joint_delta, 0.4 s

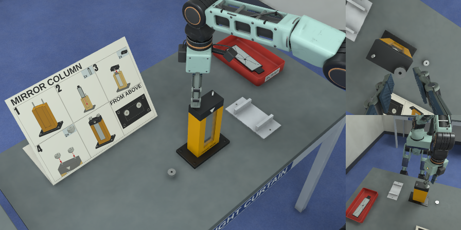R joints -29 49 -26 54 20 80 144, 641 189 275, 1 0 -100, -69 72 0, 42. Torso joints 358. Base. Camera 85 799 1128, 48 -45 -75, -69 -73 0

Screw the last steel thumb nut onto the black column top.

R493508560460456516257505 B500500500
